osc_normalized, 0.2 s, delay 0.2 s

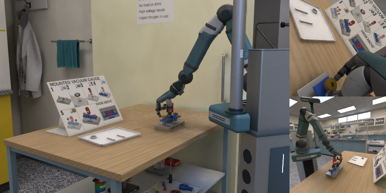R 344 344 80, 8 -5 -100, 56 83 0, 16, tips 16 25 124, 15 68 125, 7 44 65. Base. Camera -1207 927 455, 94 -29 -16, -30 -96 -1

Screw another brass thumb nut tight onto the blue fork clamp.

[-0.141, 0.045, 0.005, 0.001, 0.007, 0.077, 0.68, 0.000, 0.000, 0.000, 0.000, 0.000, 0.000, 0.000, 0.000, 0.000, 0.000, 0.000, -0.002]
